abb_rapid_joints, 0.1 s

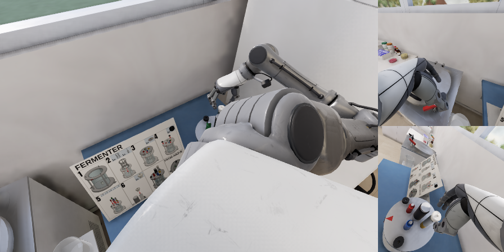R joints -50 42 53 124 96 -76 -46, 191 -600 1083, 2 2 -100, 88 47 3, 42, tips 14 22 134, 26 80 135, 7 80 135, -11 44 70. L joints 50 80 -85 134 4 -41 132, 538 202 1123, 12 -56 -82, -98 -21 0, 18, tips 16 -27 122, 18 -75 123, 7 -47 80, -11 -43 71. Torso joints 921. Base. Head -64 52. Camera 85 -69 1612, 27 -55 -79, -90 -44 0
T_ROB_R: MoveAbsJ [-49.7,42.4,52.9,124.2,95.9,-76.3,-46.3], vmax, fine, tool0;
T_ROB_R: g_MoveTo 42.4;
T_ROB_R: Set_thumb [13.9,21.6,133.6];
T_ROB_R: Set_index [25.7,80.1,135.3];
T_ROB_R: Set_middle [7.0,80.2,135.1];
T_ROB_R: Set_ring [-10.6,44.1,70.0];
T_ROB_L: MoveAbsJ [50.2,79.8,-85.5,133.9,4.1,-41.3,132.1], vmax, fine, tool0;
T_ROB_L: g_MoveTo 17.8;
T_ROB_L: Set_thumb [15.8,-27.0,122.4];
T_ROB_L: Set_index [17.6,-74.8,123.3];
T_ROB_L: Set_middle [7.0,-47.2,80.0];
T_ROB_L: Set_ring [-10.6,-43.3,71.2];
Set_torso [920.7];
Set_base [0.0,0.0,0.0];
Set_head [-64.0,52.0];

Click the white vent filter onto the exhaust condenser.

T_ROB_R: MoveAbsJ [-50.4,44.6,59.2,126.3,98.5,-79.2,-43.5], vmax, fine, tool0;
T_ROB_R: g_MoveTo 52.8;
T_ROB_R: Set_thumb [12.9,14.6,133.6];
T_ROB_R: Set_index [25.7,87.1,135.3];
T_ROB_R: Set_middle [7.0,87.2,135.1];
T_ROB_R: Set_ring [-10.6,44.1,70.3];
T_ROB_L: MoveAbsJ [50.2,79.8,-85.5,133.9,4.2,-41.3,132.1], vmax, fine, tool0;
T_ROB_L: g_MoveTo 17.4;
T_ROB_L: Set_thumb [16.1,-27.1,122.4];
T_ROB_L: Set_index [17.9,-74.6,123.4];
T_ROB_L: Set_middle [7.0,-47.2,80.1];
T_ROB_L: Set_ring [-10.6,-43.9,71.1];
Set_head [-63.9,51.9];
